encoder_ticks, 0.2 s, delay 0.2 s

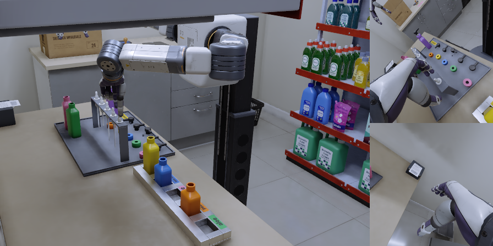R joints 99 84 -72 109 -96 81 -156, 492 -434 325, 0 0 -100, 100 0 0, 96, tips 15 -12 123, 21 106 124, 4 106 125, -13 107 122, -28 104 102. L joints 101 59 -100 99 130 -74 -67, 478 217 200, -2 0 -100, 21 98 0, 61, tips 15 -9 125, 24 -85 126, 6 -85 125, -10 -40 66, -21 -39 60. Torso joints 746. Base. Camera 792 1346 640, -40 -83 -39, -90 43 1
3178,3007,1225,3284,959,2975,277,96,15,-12,123,21,106,124,4,106,125,-13,107,122,-28,104,102,3197,2714,912,3175,3527,1210,1281,61,15,-9,125,24,-85,126,6,-85,125,-10,-40,66,-21,-39,60,746,0,0,2048

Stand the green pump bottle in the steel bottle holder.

3178,3007,1225,3284,959,2975,277,96,15,-12,123,21,106,124,4,106,125,-13,107,122,-28,104,102,3262,2652,829,3265,3360,1478,1735,62,15,-8,124,24,-85,126,6,-86,125,-10,-40,66,-21,-39,59,746,0,0,2048
